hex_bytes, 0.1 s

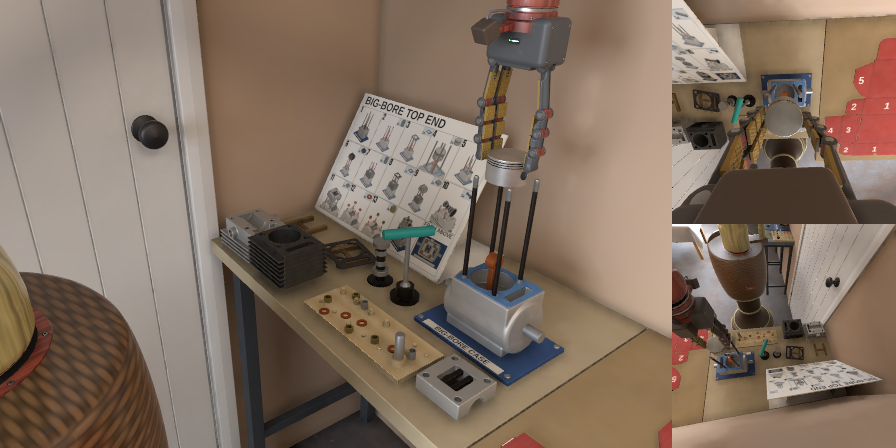R 246 248 746, 0 100 1, 58 1 -81, 59. Base. Camera 562, 0 44 90, 100 0 0

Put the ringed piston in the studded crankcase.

8048018EE8008008009AF800800800
